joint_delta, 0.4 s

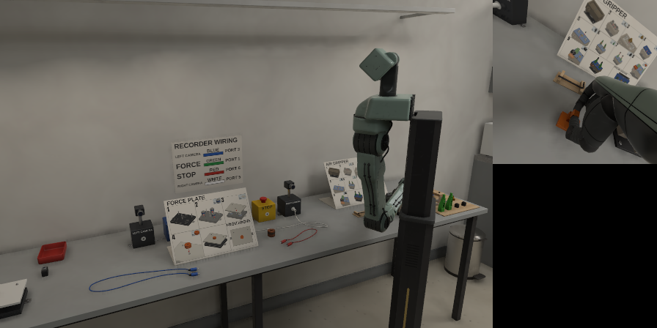R joints 107 11 98 34 -93 -51, 62 -494 847, 7 7 -100, 68 -73 0, 2, tips 22 40 128, 24 68 130, 8 54 76, -13 52 68. Torso joints 671. Base. Camera -137 1479 1707, 45 -85 -28, -88 -46 -3

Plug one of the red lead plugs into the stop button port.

R507527457521466430498t501505498i501494497m500499501r500500500 B500500500
